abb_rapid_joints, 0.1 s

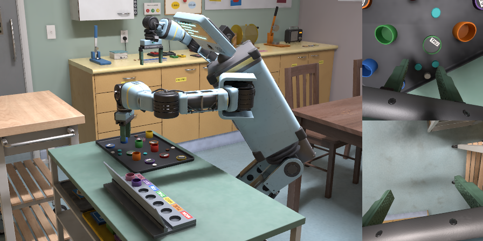R joints 156 49 -97 83 -70 111 -94, 524 -342 335, 1 0 -100, 76 65 1, 110. L joints -57 147 88 87 90 -89 44, 577 179 80, 1 0 -100, 17 98 1, 50. Torso joints 339. Base. Camera 223 1935 702, 6 -95 -29, -100 -6 0
T_ROB_R: MoveAbsJ [155.6,49.3,-96.8,82.5,-70.1,111.0,-94.5], vmax, fine, tool0;
T_ROB_R: g_MoveTo 110.0;
T_ROB_L: MoveAbsJ [-57.4,146.9,88.4,87.2,90.2,-88.8,44.1], vmax, fine, tool0;
T_ROB_L: g_MoveTo 49.8;
Set_torso [338.6];
Set_base [0.0,0.0,0.0];

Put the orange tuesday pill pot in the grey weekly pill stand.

T_ROB_R: MoveAbsJ [155.5,49.4,-96.9,82.8,-70.1,110.8,-94.4], vmax, fine, tool0;
T_ROB_L: MoveAbsJ [-56.5,145.5,86.4,88.8,91.0,-87.4,44.2], vmax, fine, tool0;
Set_torso [340.2];
